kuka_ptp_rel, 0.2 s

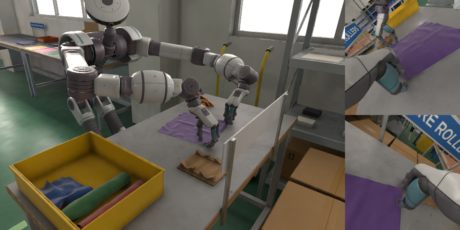R joints 118 32 -95 87 56 -70 70, 890 -91 879, -6 0 -100, 99 -14 -6, 36, tips 21 30 153, 30 86 155, 6 86 155. L joints 111 36 -83 63 116 -71 -66, 879 184 880, 0 0 -100, -6 100 0, 35, tips 22 -30 153, 30 -86 155, 6 -86 154. Torso joints 385. Base. Camera 1385 -961 1465, -56 71 -42, 78 62 1

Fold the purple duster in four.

R: PTP_REL {A1 -0.27, A2 -0.39, A3 0.09, A4 -1.18, A5 -1.30, A6 0.90, A7 -0.14}
L: PTP_REL {A1 -0.02, A2 0.26, A3 0.25, A4 -0.53, A5 -0.14, A6 -0.03, A7 0.06}
L: GRIP(35.6)
